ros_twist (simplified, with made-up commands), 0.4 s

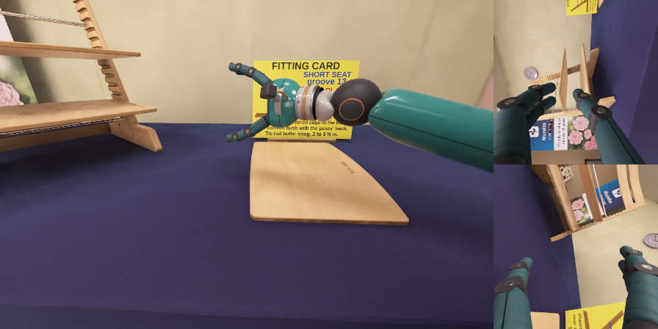R 503 -378 179, 98 20 -7, 13 -28 95, 126, tips 0 -75 145, 12 73 147, -12 74 146. L 491 229 211, 63 -77 -1, 3 4 -100, 25, tips 0 4 152, 12 -38 147, -12 -38 147. Base. Head -46 24. Camera 164 -66 235, 64 -66 -40, -72 -70 0

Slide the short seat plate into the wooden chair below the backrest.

right_twist: {linear: {x: 0.090, y: 0.041, z: -0.090}, angular: {x: 0.75, y: 0.61, z: -0.03}}
right_gripper: {position: 0.126}
right_thumb: {thumb_x: 0.000, thumb_y: 0.000, thumb_z: 0.000}
right_index: {index_x: 0.000, index_y: 0.000, index_z: 0.000}
right_middle: {middle_x: 0.000, middle_y: 0.000, middle_z: 0.000}
left_twist: {linear: {x: 0.000, y: 0.000, z: 0.000}, angular: {x: 0.00, y: 0.00, z: 0.00}}
left_gripper: {position: 0.025}
left_thumb: {thumb_x: 0.000, thumb_y: 0.000, thumb_z: 0.000}
left_index: {index_x: 0.000, index_y: 0.000, index_z: 0.000}
left_middle: {middle_x: 0.000, middle_y: 0.000, middle_z: 0.000}
cmd_vel: {linear: {x: 0.000, y: 0.000}, angular: {z: 0.000}}
head: {pan: 0.00, tilt: 0.00}
